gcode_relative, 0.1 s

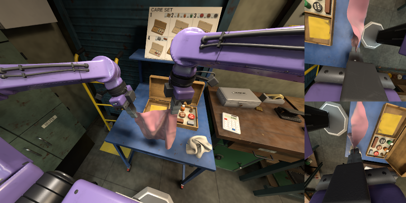R 397 12 1123, -2 1 -100, 92 39 -2, 2. L 382 177 1060, -1 -35 -94, -100 -2 2, 2. Base. Camera 129 22 1412, 69 20 -69, 27 -96 0

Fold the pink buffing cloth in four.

T1 G91 G1 X-6.5 Y-1.9 Z-3.9 A-0.3 B0.8 C-2.8 S1.1
T2 G91 G1 X-4.7 Y3.5 Z2.5 A2.4 B0.6 C-0.1 S1.1
